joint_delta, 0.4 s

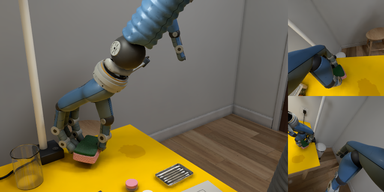R joints 132 0 38 104 80 39 -74, 692 11 254, 0 0 -100, 100 0 0, 154, tips 26 -17 196, 37 167 199, 7 168 200, -22 168 194. L joints 110 16 12 76 -65 -1 37, 855 312 61, 0 0 -100, -98 20 0, 48, tips 27 -35 199, 37 -109 200, 7 -108 200, -22 -103 194. Torso joints 306. Camera 591 1043 491, 13 -93 -36, -99 -14 0

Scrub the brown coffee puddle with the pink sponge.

R500500500501500500500500 L474480475482518529505485t500495499i500502499m500501499r500501500
